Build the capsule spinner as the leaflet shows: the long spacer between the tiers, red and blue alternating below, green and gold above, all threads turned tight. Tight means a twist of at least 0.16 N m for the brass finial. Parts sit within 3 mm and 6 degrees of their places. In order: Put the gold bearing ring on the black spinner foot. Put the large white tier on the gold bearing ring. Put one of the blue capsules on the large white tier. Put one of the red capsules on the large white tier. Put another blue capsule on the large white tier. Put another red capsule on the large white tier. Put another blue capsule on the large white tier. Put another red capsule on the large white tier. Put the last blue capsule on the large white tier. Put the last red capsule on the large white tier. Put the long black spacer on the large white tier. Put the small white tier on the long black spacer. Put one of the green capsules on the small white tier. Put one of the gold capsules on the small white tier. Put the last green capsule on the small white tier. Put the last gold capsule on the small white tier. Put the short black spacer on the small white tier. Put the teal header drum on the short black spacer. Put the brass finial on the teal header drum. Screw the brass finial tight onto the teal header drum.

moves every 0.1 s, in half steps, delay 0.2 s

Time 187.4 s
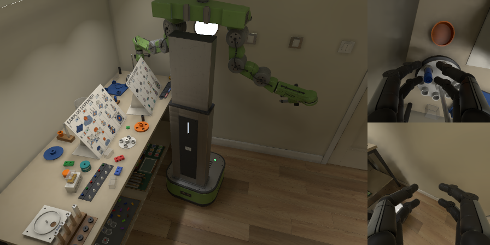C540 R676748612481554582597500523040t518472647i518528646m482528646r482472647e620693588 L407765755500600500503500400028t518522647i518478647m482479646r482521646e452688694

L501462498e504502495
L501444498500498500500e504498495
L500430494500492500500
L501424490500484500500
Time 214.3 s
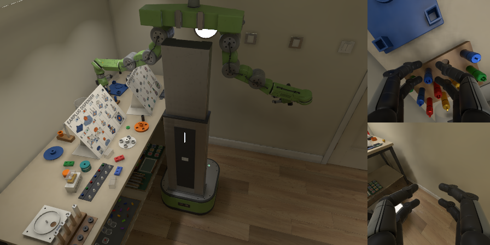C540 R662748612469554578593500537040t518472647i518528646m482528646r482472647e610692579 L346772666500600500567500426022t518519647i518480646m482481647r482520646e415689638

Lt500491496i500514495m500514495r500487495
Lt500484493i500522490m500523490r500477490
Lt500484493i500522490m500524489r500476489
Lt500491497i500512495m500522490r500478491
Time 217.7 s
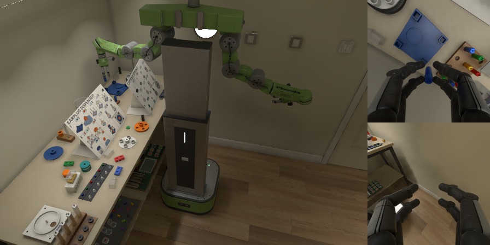C540 R662748612469554578593500537040t518472647i518528646m482528646r482472647e610692580 L348743692500600500529500404015t518516646i518485646m482484647r482516647e413676651

hold
hold
B508499495
Lr500493497 B521498485
L503500503 B535496476
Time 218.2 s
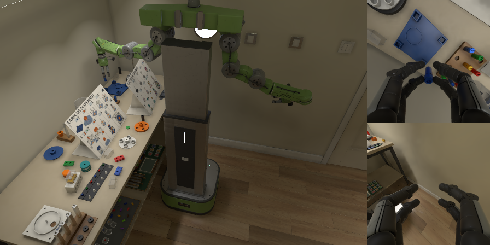C540 R662748612469554578593500537040t518472647i518528646m482528646r482472647e610692580 L348743692500600500530500404015t518516646i518485646m482484647r482516647e414676652

Lr500492497 B543495470
B546494469
Lm500507497 B542495472
B531497479
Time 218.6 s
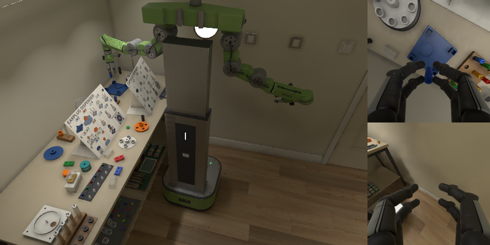C540 R669748614474554580595500531040t518472647i518528646m482528646r482472647e616692587 L362744716501600500523500403015t518516646i518485646m482484647r482516646e426676675

B515499489
Lr500492498
hold
hold
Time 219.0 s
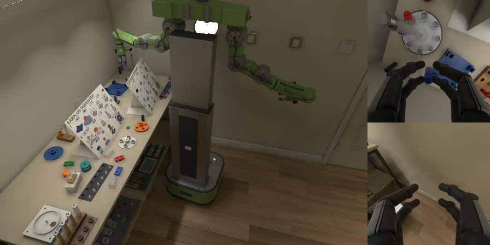C540 R675749618478554581597500526040t518472647i518528646m482528646r482472647e619692591 L374744736500600499518499402015t518516646i518485646m482484646r482516646e432676686

Lm500508498
hold
hold
hold
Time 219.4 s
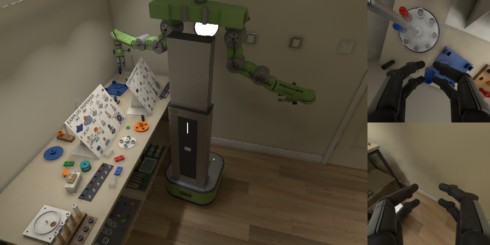C540 R673748615478553582597499526040t518472647i518528646m482528646r482472647e619692591 L372743733501600500518500402015t518516646i518485646m482484647r482515647e432676686

hold
Lr500492497
Lm500509497
hold
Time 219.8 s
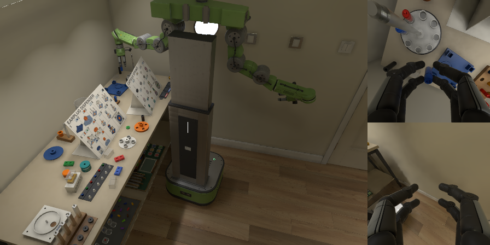C540 R674748617478554581597500526040t518472647i518528646m482528646r482472647e619692591 L373744734500600500518500402015t518516646i518485646m482484647r482516647e432676686

hold
L512484495500502500500
L521464488500504500500
L533436477500506500500
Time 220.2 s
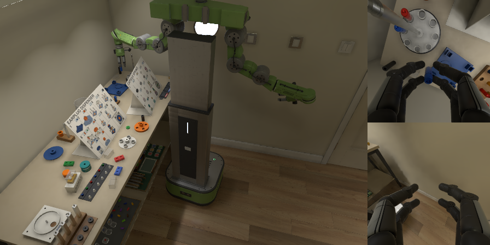C540 R674748616478554582597500526040t518472647i518528646m482528646r482472647e619692591 L373743734500600500518500402015t518516646i518485646m482484647r482515647e433676685

L543418470500508500500
L553412471500510500500
L560420483499512497500m500510497
L571440508499514497500
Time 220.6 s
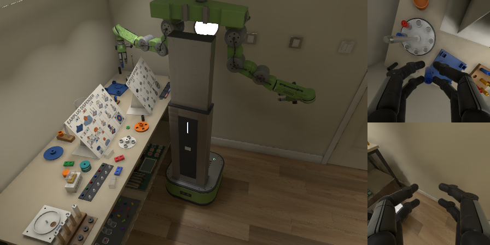C540 R674748617478554581597500526040t518472647i518528646m482528646r482472647e619692591 L380730729499600500513501401015t518516646i518485646m482484647r482515647e441676680

L579460534499516497500
L587476549499516497500m500510496
L588482553499516497500
L579498548499516497500r500491496
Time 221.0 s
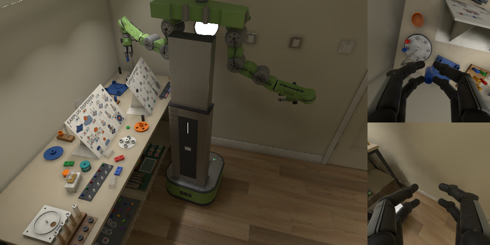C540 R674748616478554581597500526040t518472647i518528646m482528646r482472647e619692591 L395719732499600501503501400015t518516646i518485646m482485647r482516647e450673680

L563520539498516499500
L536556526501516498500
L513588512501514498500
L501606504501514498500m500509497r500490497
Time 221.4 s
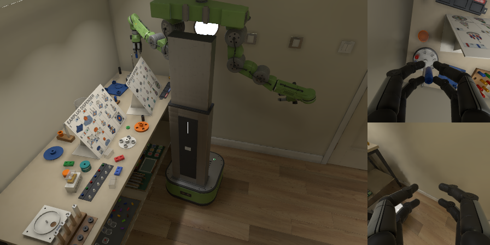C540 R674748617478554581597500526040t518472647i518528646m482528646r482472647e619692591 L410720742499600500491500400015t518516646i518485646m482485647r482516646e456676683

L497610503500514500500
L497610503502512501500
L499606504502512501500
Re500498500 L497584501501510503500e503544499
